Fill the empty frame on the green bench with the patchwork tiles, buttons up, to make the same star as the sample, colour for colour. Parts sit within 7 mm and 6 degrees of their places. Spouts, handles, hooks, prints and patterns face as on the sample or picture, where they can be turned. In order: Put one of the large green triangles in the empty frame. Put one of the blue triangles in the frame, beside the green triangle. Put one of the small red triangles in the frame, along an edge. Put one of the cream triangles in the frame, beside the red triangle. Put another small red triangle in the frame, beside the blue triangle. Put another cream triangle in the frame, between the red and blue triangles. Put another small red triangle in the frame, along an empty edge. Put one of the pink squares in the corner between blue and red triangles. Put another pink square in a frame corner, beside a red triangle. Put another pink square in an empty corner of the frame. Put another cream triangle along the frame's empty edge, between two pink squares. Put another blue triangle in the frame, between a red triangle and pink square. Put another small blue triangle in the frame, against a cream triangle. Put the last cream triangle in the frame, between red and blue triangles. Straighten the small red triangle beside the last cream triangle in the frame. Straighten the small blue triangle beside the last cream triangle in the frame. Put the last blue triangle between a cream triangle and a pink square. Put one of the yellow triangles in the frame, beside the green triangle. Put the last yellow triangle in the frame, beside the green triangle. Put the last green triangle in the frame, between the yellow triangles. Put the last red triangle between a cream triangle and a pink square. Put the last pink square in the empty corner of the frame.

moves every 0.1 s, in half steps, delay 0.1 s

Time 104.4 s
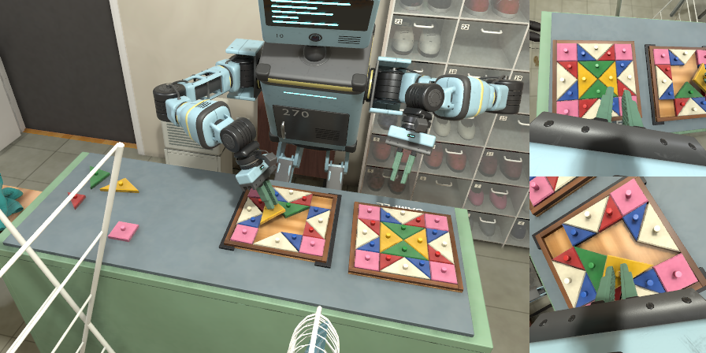C536 R507697484542587474445501416011e431656553 L584670476474583450411499546016e667641537

R500528500
R500524500
R500516500
hold
R500502500
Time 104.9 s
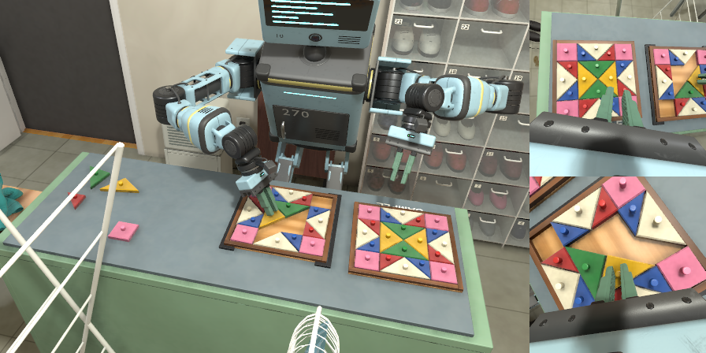C536 R507702484541587473443501418011e430658553 L584670476474583450411499546016e667641537

hold
hold
R500502500500500500505
hold
hold
hold
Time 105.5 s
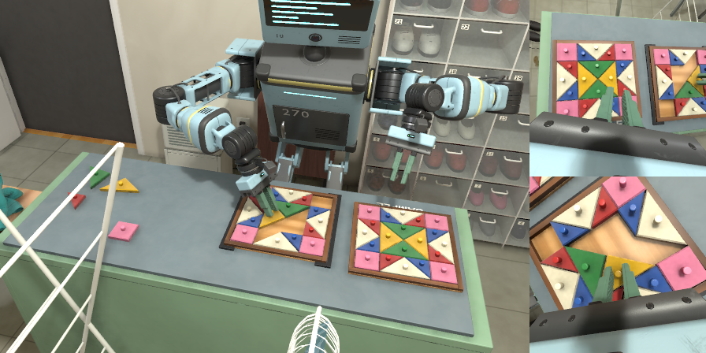C536 R507702484541587473443501418016e430658553 L584670476474583450411499546016e667641537

hold
R500496500
R500488500
R500476500
R494466501500502500500
R488460503500504500500
